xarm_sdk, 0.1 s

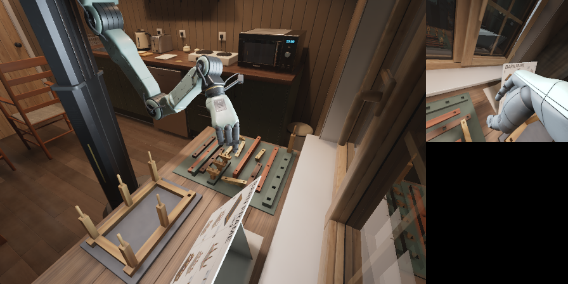R 589 -399 196, 17 1 -99, 16 -99 2, 25, tips 19 26 149, 19 87 150, 8 52 89, -13 48 80. Base. Camera 533 -960 594, -1 82 -57, 100 1 -2
arm.set_servo_cartesian([589.1, -398.6, 195.5, 179.0, -9.7, 9.1])
arm.set_gripper_position(183)
arm.move_thumb(19.0, 25.5, 148.5)
arm.move_index(19.5, 86.8, 150.0)
arm.move_middle(8.3, 52.0, 88.9)
arm.move_ring(-13.3, 48.5, 79.6)
base.move(0.0, 0.0, 0.0)

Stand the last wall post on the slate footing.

arm.set_servo_cartesian([630.4, -367.6, 194.4, 179.0, -9.7, 17.1])
arm.set_gripper_position(182)
arm.move_thumb(19.1, 25.6, 148.6)
arm.move_index(19.0, 86.8, 150.0)
arm.move_middle(8.2, 52.5, 88.7)
arm.move_ring(-13.2, 47.9, 79.4)
